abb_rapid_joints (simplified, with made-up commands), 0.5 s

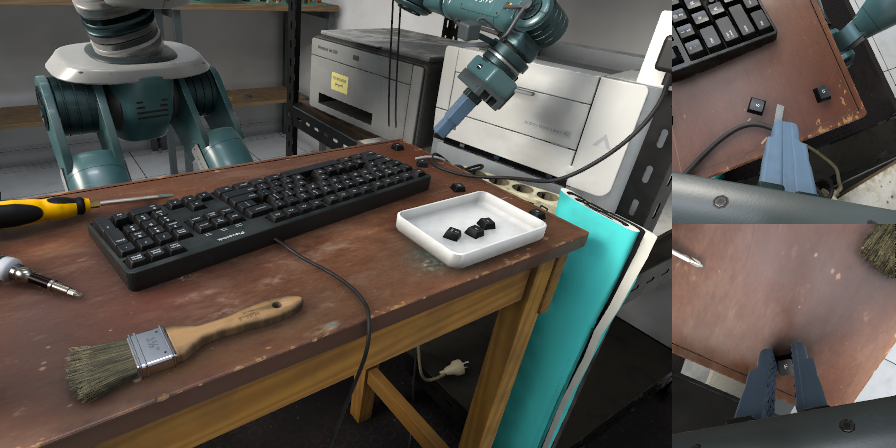R joints 78 41 -96 41 -80 78 -122, 566 -416 15, -6 10 -99, 86 51 0, 15. L joints 59 46 -61 67 -80 101 -112, 469 290 55, -36 -43 -83, -76 65 0, 0. Torso joints 292. Base. Camera 921 -359 289, -64 60 -49, 65 75 7
T_ROB_R: MoveAbsJ [77.8,41.1,-95.6,41.2,-79.7,77.8,-121.9], v10, fine, tool0;
T_ROB_R: g_MoveTo 15.4;
T_ROB_L: MoveAbsJ [59.3,46.3,-60.6,66.6,-80.3,101.2,-112.5], v10, fine, tool0;
T_ROB_L: g_MoveTo 0.0;
Set_torso [292.0];
Set_base [0.0,0.0,0.0];

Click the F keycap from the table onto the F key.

T_ROB_R: MoveAbsJ [78.4,41.6,-95.6,42.4,-79.9,78.3,-121.2], v10, fine, tool0;
T_ROB_R: g_MoveTo 11.5;
T_ROB_L: g_MoveTo 0.3;
